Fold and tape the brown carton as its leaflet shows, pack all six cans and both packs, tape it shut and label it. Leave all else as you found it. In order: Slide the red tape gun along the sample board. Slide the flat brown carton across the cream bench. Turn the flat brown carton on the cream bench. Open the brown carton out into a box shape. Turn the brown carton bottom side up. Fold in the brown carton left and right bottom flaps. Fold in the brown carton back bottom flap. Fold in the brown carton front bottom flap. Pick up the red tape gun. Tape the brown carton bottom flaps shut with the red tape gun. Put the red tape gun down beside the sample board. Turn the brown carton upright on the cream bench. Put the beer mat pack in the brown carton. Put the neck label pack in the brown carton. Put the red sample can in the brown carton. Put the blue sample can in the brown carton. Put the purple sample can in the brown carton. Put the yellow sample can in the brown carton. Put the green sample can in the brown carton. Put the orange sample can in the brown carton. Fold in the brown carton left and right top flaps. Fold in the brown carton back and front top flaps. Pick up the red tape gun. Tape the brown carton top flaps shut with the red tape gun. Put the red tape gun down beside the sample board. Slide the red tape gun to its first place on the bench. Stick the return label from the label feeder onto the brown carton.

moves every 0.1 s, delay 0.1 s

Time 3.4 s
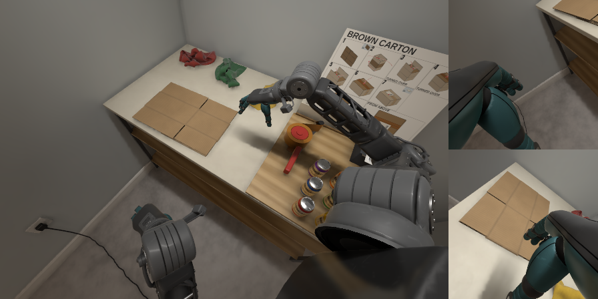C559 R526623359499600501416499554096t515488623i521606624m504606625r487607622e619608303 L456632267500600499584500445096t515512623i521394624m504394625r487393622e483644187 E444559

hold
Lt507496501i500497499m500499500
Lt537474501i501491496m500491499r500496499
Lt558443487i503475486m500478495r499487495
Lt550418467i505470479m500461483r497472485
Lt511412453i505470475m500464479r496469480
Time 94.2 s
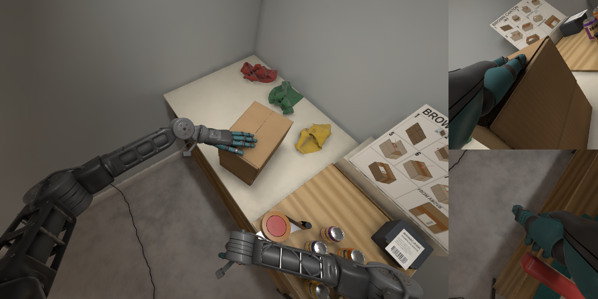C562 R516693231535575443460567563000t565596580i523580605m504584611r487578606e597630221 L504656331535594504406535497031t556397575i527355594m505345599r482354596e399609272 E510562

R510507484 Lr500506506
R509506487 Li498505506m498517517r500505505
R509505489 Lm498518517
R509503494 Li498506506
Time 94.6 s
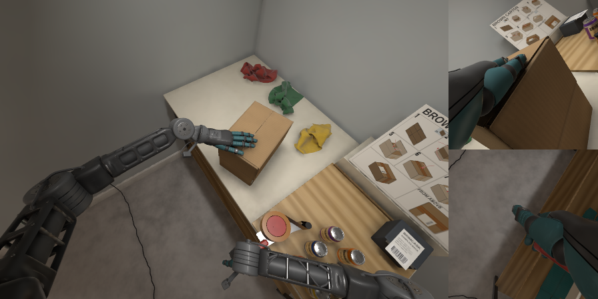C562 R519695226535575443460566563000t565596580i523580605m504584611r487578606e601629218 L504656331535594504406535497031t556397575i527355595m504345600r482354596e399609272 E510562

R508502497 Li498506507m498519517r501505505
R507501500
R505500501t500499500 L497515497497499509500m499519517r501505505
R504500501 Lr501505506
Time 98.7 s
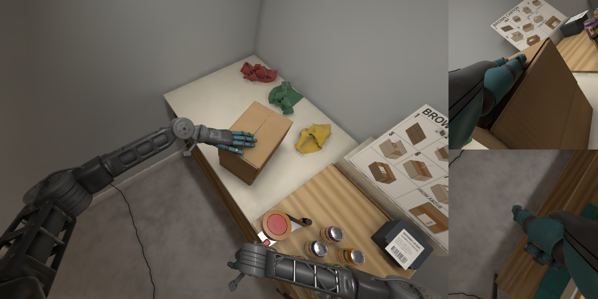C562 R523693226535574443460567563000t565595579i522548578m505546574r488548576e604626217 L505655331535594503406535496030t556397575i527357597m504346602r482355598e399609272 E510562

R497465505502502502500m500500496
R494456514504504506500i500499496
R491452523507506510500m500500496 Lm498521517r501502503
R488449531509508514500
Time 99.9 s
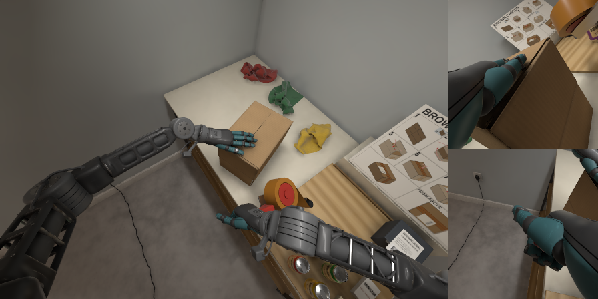C562 R509638261470588464457522588000t565595579i522546576m505545574r488547576e617612221 L504655331535594503406535496030t556397575i527356597m504347601r483355597e399609272 E510562

R522461545505507512500 Lm498522519
R526463548504506511500r500499496 Li498505506
R527463548504506511500
R527462548504506511500 Li498505505
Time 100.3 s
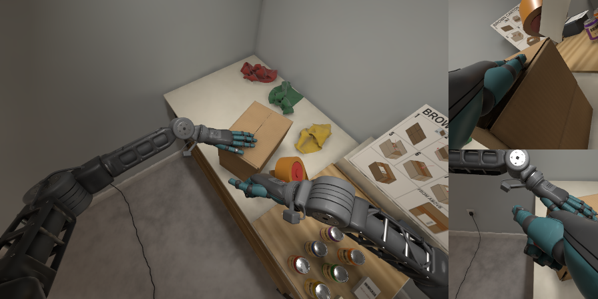C562 R518620282448581472464508593000t565595579i522545575m505545574r488546576e621606219 L504656331535594503406535496030t556397575i526356597m504347602r483355597e399609272 E510562

R527462547504506511500 Li498505505
R526462547504506511500m500500495 Li499505504r500503504
R526463548504506511500
R526463548504506511500 Li499504503
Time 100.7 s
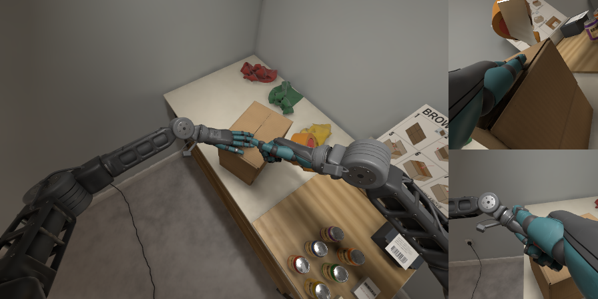C562 R527606300434572479470500595000t565595579i522545575m505544573r488546575e621604222 L505655331535594503407535496029t556397575i526357598m504347603r482355597e399609272 E510562

R526463547504506511500 Li499504503r500503503
R524464547504506511500 Li499504503
R522465549504506511500 Li499503502m498521518r500502502
R516469552504507512500r500500496 Li499502501r500503503
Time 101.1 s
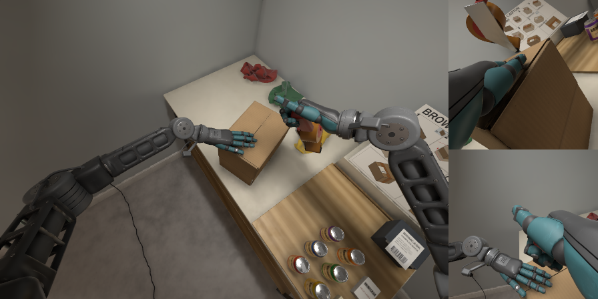C562 R536591320420559488478492597000t565595579i522545575m505544573r488546575e616604231 L505655331535594503407535496029t556397575i527357598m504347603r482355598e399609272 E510562

R509474555504507513500 Li499501500
R501479558504507514500e473499533 Li499500499
R496482561505508514500r500500496 Li499500498m498521518
R494484562505508514500 Li500499497m498521518
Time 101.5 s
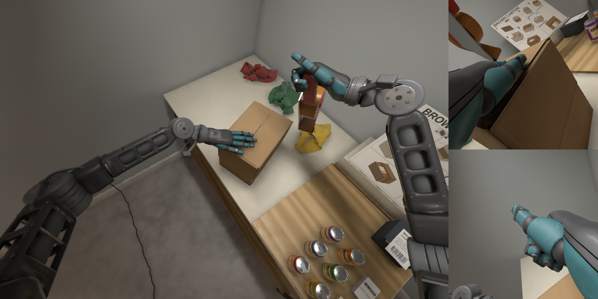C562 R539580344409541497490484598000t565595579i522545575m505544573r488546575e605604244 L504656331535594503406535496030t556397575i526357597m504347602r482355597e399609272 E510562

R494484560505508514500 Li500498496
R494486553504507512500m500500495r500500496 Li500498495
R495488544503507510500 Li500498495
R496493526502505505500 Li500497494
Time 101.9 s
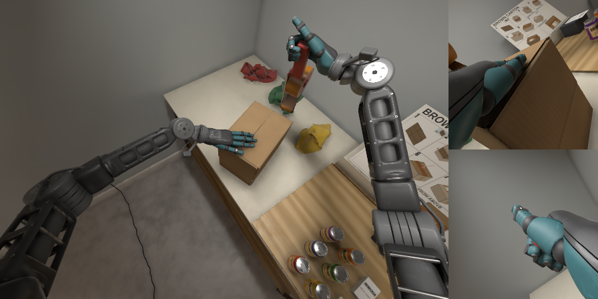C562 R537573367403522507503479598000t565595579i522545575m505544573r488545575e589601257 L504656331535594504406535496031t556397575i527355596m504346601r482355597e399609272 E510562

R498497510r500500496 Li500497494
Li500497493
L498515497i501498496m498523519
R501501499r500500496 Li500501501r500504505
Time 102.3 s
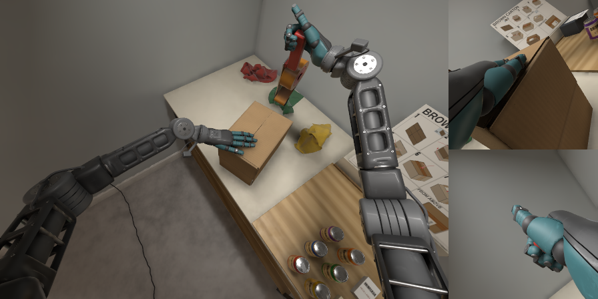C562 R536572372402518511507479597000t565595579i522545575m505543572r488545574e587600259 L504656331535594504406535496032t556397575i527352591m505345601r482355597e399609272 E510562

R503507503499500499500 Li500503505m498524520
R507514508497499501500
R509521512495499503500 Li500503504
R510526514493499504500r500500496
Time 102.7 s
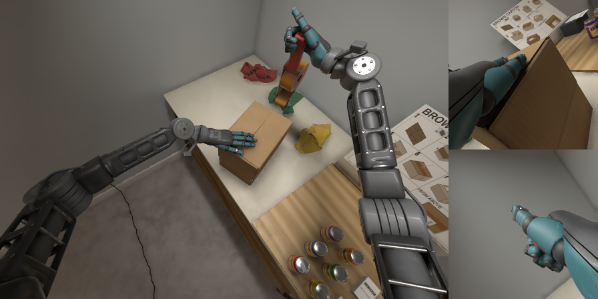C562 R538575374402516510507482598000t566595579i522545575m505543572r488544574e585599260 L504656331535594504406535496031t556397575i527355594m505346600r482354597e399609272 E510562

R508527512492499504500 Li500502503m498525521
R505525507493499504500 Li500503503
R501520501492500505500 Li500502502
R498514497491501506500 Li500501501
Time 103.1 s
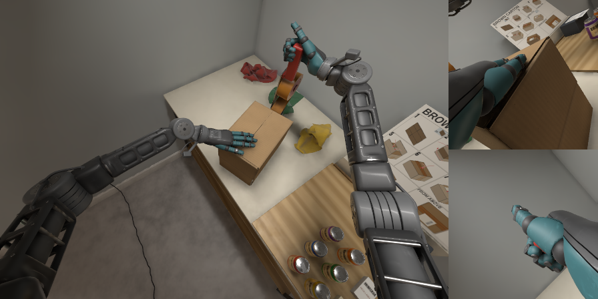C562 R540587378401508507506495600000t566595579i522545575m505543572r489544574e581599262 L504656331535594504406535496031t556397575i527355595m505346601r483355597e399609272 E510562

R496506494490500506500 Li500503503m497525521
R495500493491500505500i500499496 Lm497526521r500504504
R492496490e510508492 Li500504504
R489493486499500500500i501500495m500501495e512510490 Lm497526521r500504504
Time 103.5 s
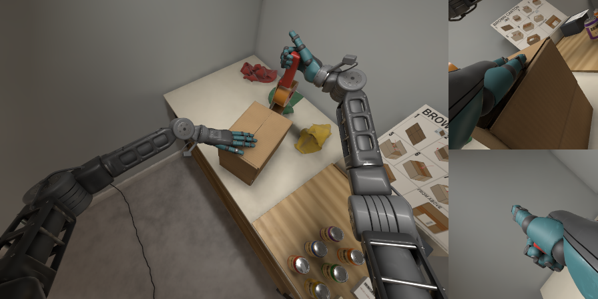C562 R539587376400503506506504600000t566594580i521542575m505542572r488545573e583602259 L505656331535594504406535496030t556397575i527356596m505347602r483355598e399609272 E510562

R486490482502500498500e512512488 Li500504504
R482489479503501496500i501501494m501501495e512514486 Li499504504
R480491476505501495500i500501494e512514485 Li499503504r499504504
R479495475506500495500e512514484
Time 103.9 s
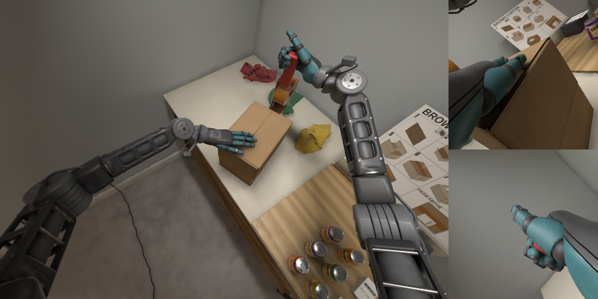C562 R533583369401510507507493600000t566594580i522541574m505542572r488545573e588607254 L505656331535594504406535496029t556397575i527357596m505347602r483356598e399609272 E510562

R479499474507500495500i500501494m500501495e511514484 Lr499503503
R478501473507500494500e510514484 Lm497525521
R479504473508500493500e509513484
R479507474508500493500e508513484 Lm497524520
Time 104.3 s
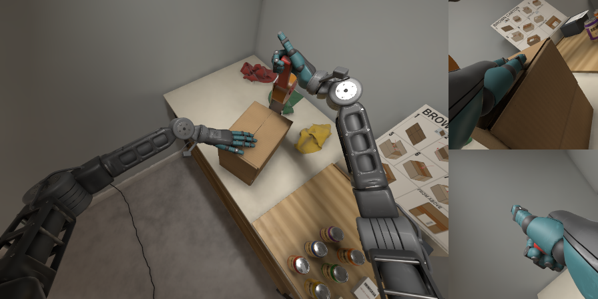C562 R527583360402519509505480598000t566594580i521541574m505542571r488545573e591612248 L505655331535594504406535496030t556397575i527356597m505347602r482356598e399609272 E510562

R480509474508500493500i501501495e507512484
R480509474508500493500e507511485
R480510475508500493500e507510485
R480511475508500494500e506510485
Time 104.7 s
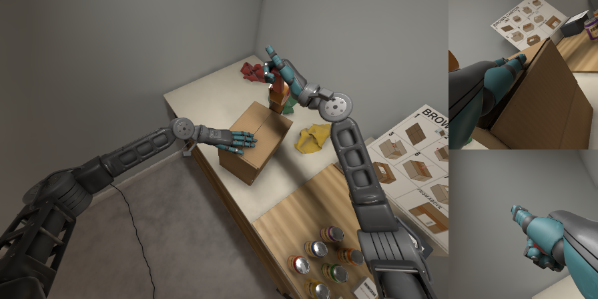C562 R520587351405529513502464593000t566595580i522541574m505542571r488545573e594617243 L505655331535594504406535496030t556397575i527356597m505347602r482356598e399609272 E510562

R480512474508500493500e505510485
R480512474508500493500e505509485 Li500503504
R480514475508500493500e505509486
R481514475508500494500e504509486
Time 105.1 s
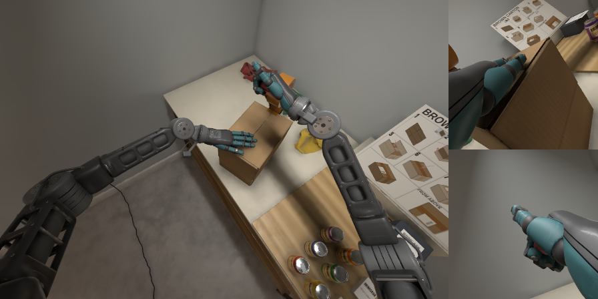C562 R513591342409537517497451587000t566595580i522541574m505542571r488545573e596621237 L505656331535594504406535496030t556397575i527356597m504347602r482356598e399609272 E510562

R482511475506500495500e503509487 Li500505505r500503503
R481509475503500497500e501508487 Lm497524519
R482508476501500498500e499509488
R482507476501500498500e497511488 Li500503503r500503504
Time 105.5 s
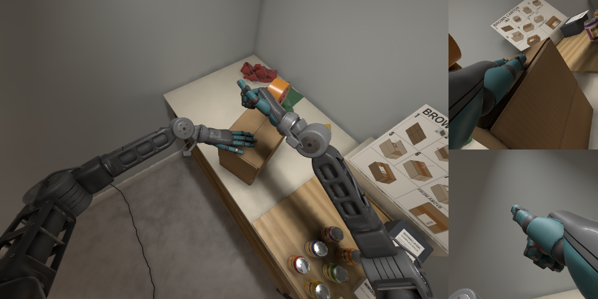C562 R505595332411541521493443582000t566595579i522541573m505542571r488545573e596624232 L505656331535594504406535496029t556397575i527357597m504347603r482356598e399609272 E510562

R484507479501500499500e495511489
R486506483e494510491 Lr500502503
R492504489
R497502495499500501500 Lr500502502
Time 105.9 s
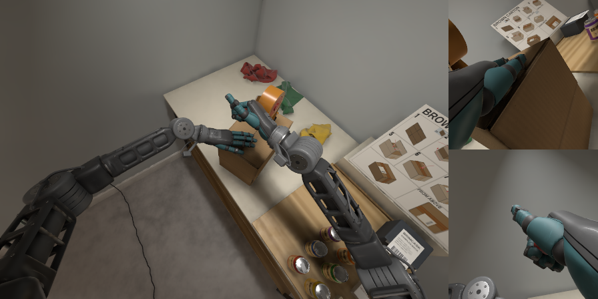C562 R499598325412543522492441580000t566595579i522541573m505542571r488545573e594628228 L505655331535594504406535496030t556397575i527356597m504347602r482355598e399609272 E510562

hold
Lr500501501
L497515497r500502502
R500501499 L497508498
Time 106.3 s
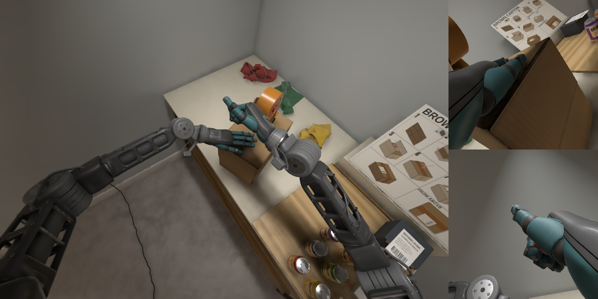C562 R499597324412543523492441580000t566595579i522541573m505542571r488545573e594628228 L505655331535594503406535496030t556397575i527356597m504347602r482355598e399609272 E510562

L496498501
R499501498 L492489508498498508500m497523519
L486483516498496507500i501500500r500499499
R498502498 L480488526498493505500i500498498m497520514r500498498e497484508
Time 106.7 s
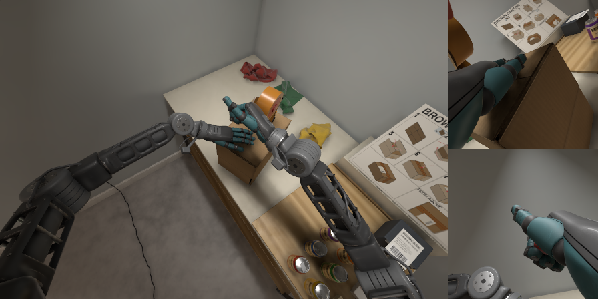C562 R499597324412543522492441580000t566595579i522541573m505542571r488545573e594628228 L502650333531595503405531494022t556397575i527359600m504359614r482357599e398605274 E510562

R498503498499500501500 L477496533499491504500i500497497m498513508
R497503497 L479509530499491503500m499505503
R497503496499500501500 L484520523499493503500m499503502
R495503494500500501500 L490528513m497502502
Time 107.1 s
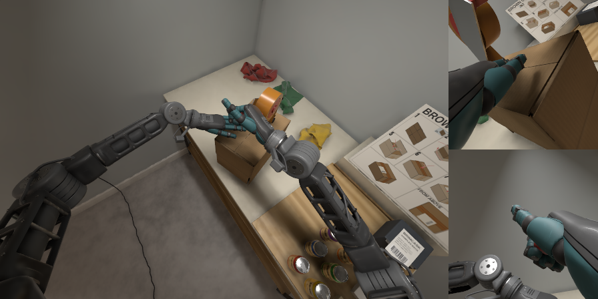C562 R498598323413543523491440580000t566595579i522541573m505542571r488545573e594628228 L494651345530595505406531484025t556397575i527356597m509356611r482355598e398604275 E510562

R494504491 L494530506499497503500m494505504
R489506485500500500500 L497527501m493507507
R484508478501500499500 L498522498m492508508
R480510473502500499500 Lm492510510
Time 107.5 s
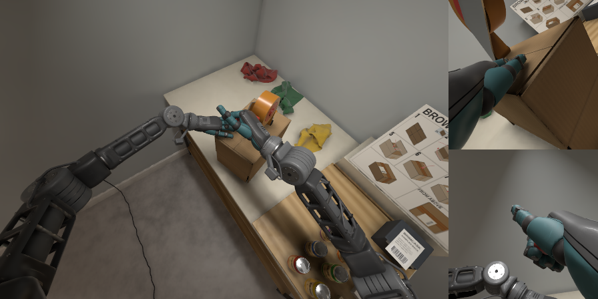C562 R494601317414544524490438578000t566595579i522541573m505542571r488545573e592632224 L494656346533594507407534484032t556396575i527354594m509344599r482353595e399607273 E510562

R478511471502500499500 L500515499i500502502m491510511
R477511470502500498500 Lm490512513
R477511470502500498500 Li500504504m490514515r500504504
R478512470503500499500 Lt499500500i500504505m489515515r500504505
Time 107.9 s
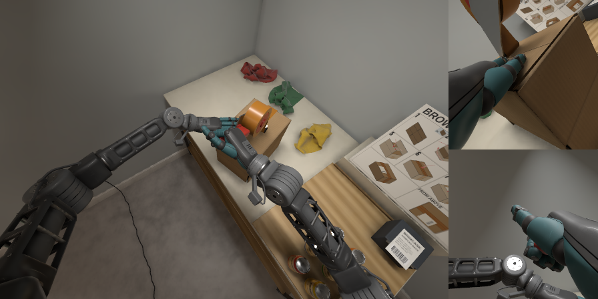C562 R484605304416547527487434574000t566595579i522541573m505542571r488545573e585638216 L494657346534594507408534484033t556396574i527353592m508343597r482352594e399608273 E510562

R478513470503500499500 Lm489516516r500505506
R478513470502500498500 Lm488517516
R478513471502500498500 Li500505506m488518517r500506507
R478513471503500499500 Li500506507m488518517r501506507
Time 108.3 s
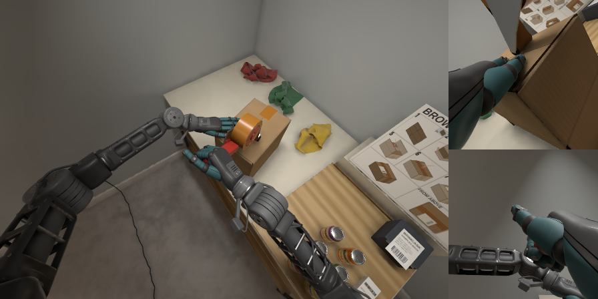C562 R476610294418549529484431570000t566595579i522541573m505542571r488545573e578643206 L494656346534594508408535484032t555396574i526354594m506344598r482353595e399608273 E510562

R478513471502500499500 Li500506507r501507507
R480512472502500499500 Li501506507m488519517r501507507
R481511474502500499500 Li501507508m489519517r501506507
R483510477502500499500 Lm489519517r501506507
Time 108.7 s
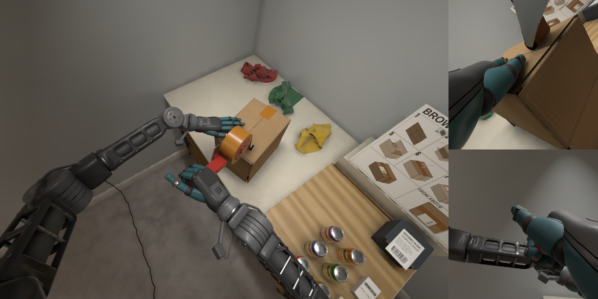C562 R468615283420550533481427566000t566595579i522541573m505541571r488545573e571646195 L494656347534594508408535484031t555396574i526356596m504345600r481355597e399608273 E510562

R484509479501500499500 L498515498m489519517r502506507
R485509481502500499500 Lm490519517
R486509482503500498500 Li501506507
R486510483505500497500 Lm490519516
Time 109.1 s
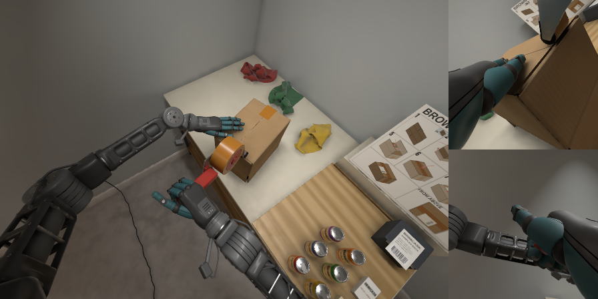C562 R461619274423552536478424561000t566595579i522541573m505541571r489544573e567647187 L494656347535594508408535484030t555396574i526356597m504346601r482356598e399608273 E510562

R487510486506500496500 Lm490519516
R488511489506500495500i500500495r500500496 Li502506506
R489511491506500495500m500501495 Lm490519516r503505505
R491512493505499496500r499501495
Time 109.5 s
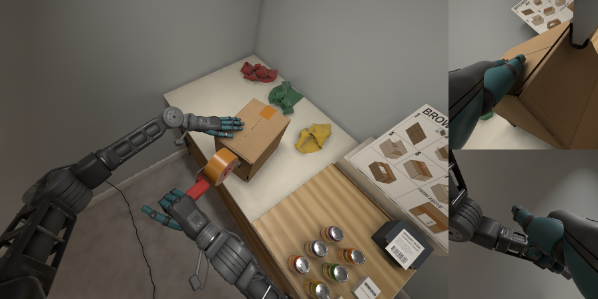C562 R456624270425553539474421556000t565595579i522542573m505541571r489542573e564647183 L494656347535593508408535484029t555396574i526357597m504347602r482356598e399608273 E510562

R495511496m500501495
R499507498503500497500m500501494r500501495 Lr503504505
R500503499502500496500r500501495
R500500499
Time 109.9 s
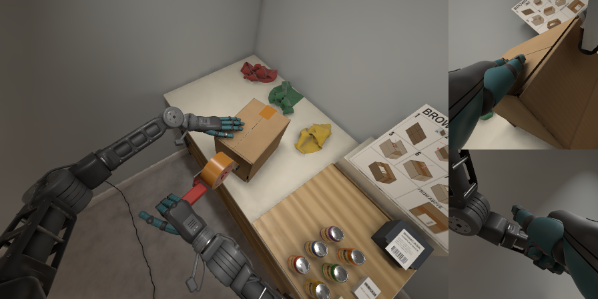C562 R455627270426554540472421555000t565595579i522542572m505540570r489541572e564647182 L494656347535593508408535484029t555396574i526357597m504347602r482355598e399608273 E510562

Rr500501495 Lm491519516
Li502505505r503503504
Lr503503503
R499497500502501497500 L498513498r503505505
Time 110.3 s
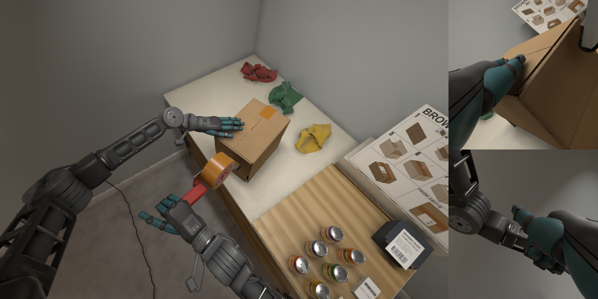C562 R455627270426554540472421555000t565595579i522542572m505540570r489541571e564647182 L494656347535593508408535484029t555396574i527357597m504347602r483356598e399608273 E510562

R495492502503502497500 L498506498r502504504
R491487505503503497500 L497499498r502503502
R488482508502503497500 L497492499
R490476511501503498500 L496488501497500507500m494515512r502500498
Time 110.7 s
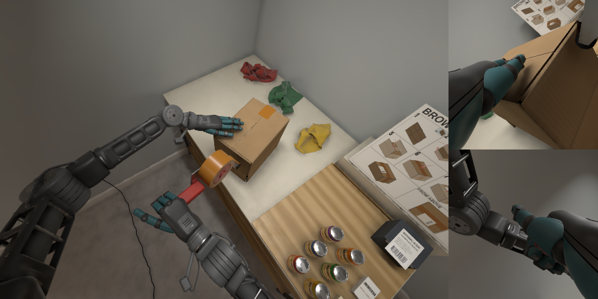C562 R452623272428554543473421555000t565595579i522542572m505540570r489541571e557647182 L494653346532595507407532483024t555396574i528361602m498353608r484360604e398605274 E510562

R496469514500502499500 L496487505498502505500i499497497m495515511r500498496
R503465518499501500500 L495491507499503504500i499495495m498510507r498495493
R511464521498501501500 L495495507499503503500m499507505r499494493
R518466526496500502500 L495498507499502502500i499498498m501504504e504493505
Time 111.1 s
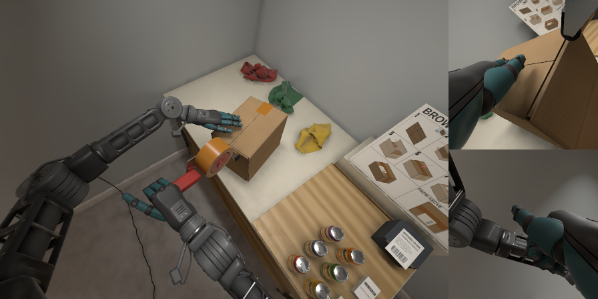C562 R452609279427553543477422558000t565595579i522542572m505540570r489541571e550647190 L492648348528596505405529486022t555396575i527357598m495361614r482360603e399603276 E510562

R524470530495500503500 L495501506m502502502
R528474534495500504500e512497539 L496502506m503500501r500496495
R530476535494500504500e526495547 L496503505m504498499
R531478536494500504500e541489556 L497504504m504497498
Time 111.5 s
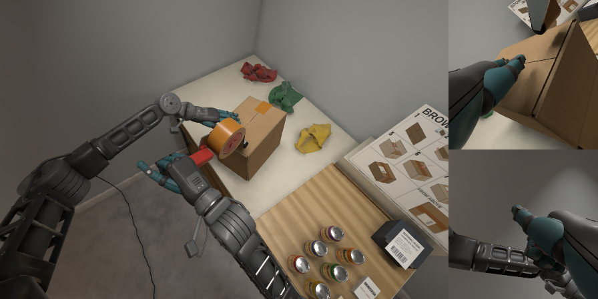C562 R463599292423551538483426565000t566595579i522542572m505540570r489541571e554646205 L490649350528596504405528487024t555396574i527357597m499358613r483358601e400602277 E510562

R532478537494501504500e550482557 L498505504m503497497
R532480537495501504500e551477551 L499507503m503497497
R531481535495501504500e541476541 L499509501m503497497
R530482535494500504500e530480530 L499511500m503497497
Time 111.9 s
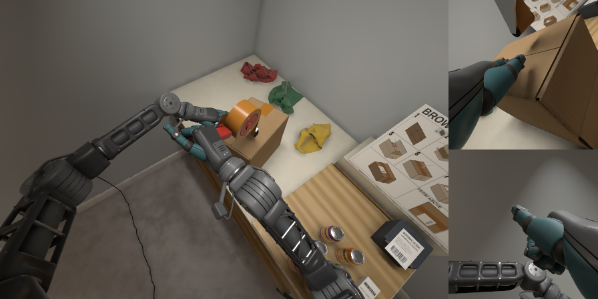C562 R476589308418547533490432573000t566595579i522542572m505540570r489541571e572638226 L490652351528596504405528487027t555396574i527357597m505351606r483358601e401603277 E510562

R529483534494500504500e522481524 L499512500m501497496
R529483535494500504500e520481522 L499513500m500497496
R530483535494501504500e519481521 L500514500m499499498
R531483535494501504500e518480520 L500515500m498500500
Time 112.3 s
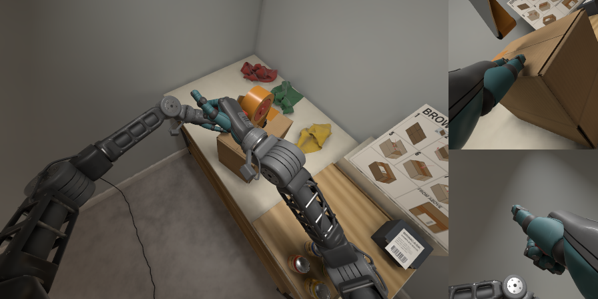C562 R488582322414543528496440580000t566595579i522542572m505540570r489541571e580631235 L489655352530595505405530487033t555396574i527354593m508343596r482357600e402605277 E510562

R532484536494500504500e518479519 L500515499499500502500m496503504r500498496
R534484539493500505500e517477519 L501513499m496505507
R537485542492500505500e515476519 L501512499t499499500i499505506m495506508r500498496
R539486544492500506500e513476519 L500511499m494507509r500498496
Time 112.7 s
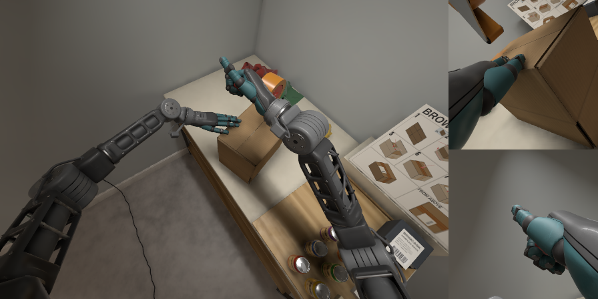C562 R500577336411538523500448585000t566595579i522542572m505540570r489541571e586622242 L490657352532595505406532488034t555396574i528352591m508341594r482356599e403606276 E510562

R540486545492500506500e508476520 Lt500500501m494508510r500498496
R540487546491501506500e503477520 Lt501501501i498508510m493509511r500498495
R540489546491501506500e498477520 Lt502501501i498509511m493510512
R539494546491501507500e495478520 L500510499t500501501i498510512m493511513
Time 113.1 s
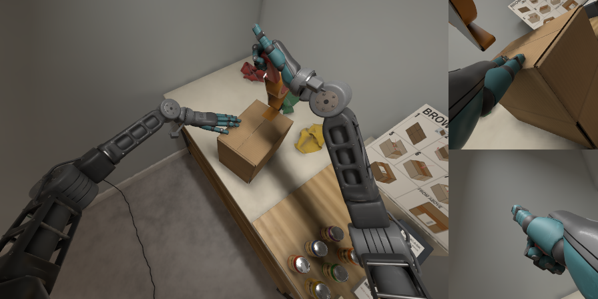C562 R516571355407531519506461592000t566595579i522542572m505540570r489541571e587613251 L490657352532594505406533488034t555396574i527352591m507341595r482356597e403606276 E510562

R539498546491501508500e491477521 Lt502501501i498510512m493511514r501500497
R536502544491502507500e489477520 Lt501501501i499509511m492512514r501500498
R531504538492502506500e491477518 Lt502501500i499510511m492511512r501500501
R522504527495501503500e496479513 Lt500501500i499511512m492513515r500500503
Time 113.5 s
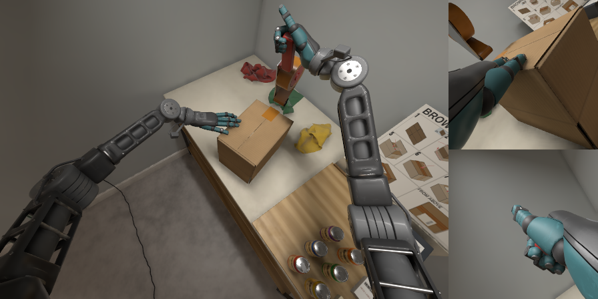C562 R531571374403520516511476596000t566595579i522542572m505540570r489541571e583604259 L490656352533594505407534488033t556396575i527354593m506343597r483355594e403606276 E510562

R511502513498501501500e501487507 Lm492514515
R503499504 Lt499500500i499512513m492514515
R500500500500501498500 Li499512513m492515515r500501502
Lt499499500i499513513r500501502
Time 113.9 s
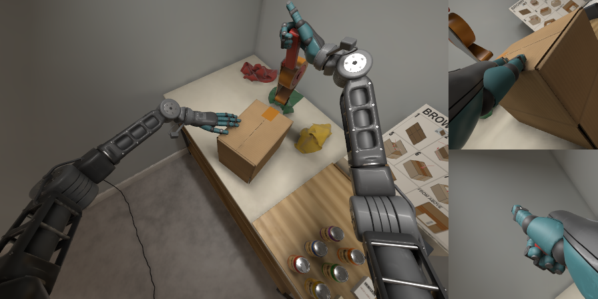C562 R533572376403519516512477597000t566595579i522541572m505540570r489541571e583601260 L490656352534594505407534488032t556397575i526355595m505344599r482355597e403607276 E510562

hold
R503503500499500500500 Lt500499500i499513512
R509509502498499503500 Lm493514513r501500500
R515517505496498506500 Li500512512m493514514
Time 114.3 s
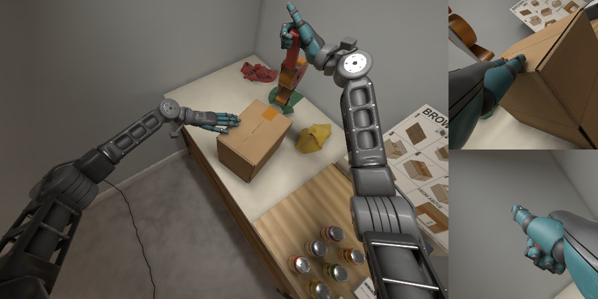C562 R534573377403517516512479597000t566595579i522541572m505540570r489541571e583601260 L490656352534594506407535488030t556396575i526356596m504345600r482356598e403607276 E510562

R519522507495498508500 Lt501500500i500512512m493515514
R517524506494498508500 Lt501500500
R513525504494499507500 Lr501500500
R507521502493499507500 Lt499499500m493515514
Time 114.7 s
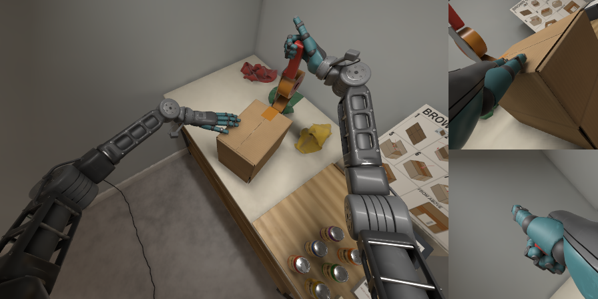C562 R541582379401505512512489599000t566595579i522541572m505540570r489541571e580602261 L490656352534594506407535488030t556396574i526357597m504346601r482355598e403607275 E510562

R500516498492500507500 Lt501500500i501512512m493515514r501499499
R497508495491500507500 Lt501500500
R495504494491500506500r500500496 Lt499500500i501512511m493516514
R493498492492500505500 Lr499500500
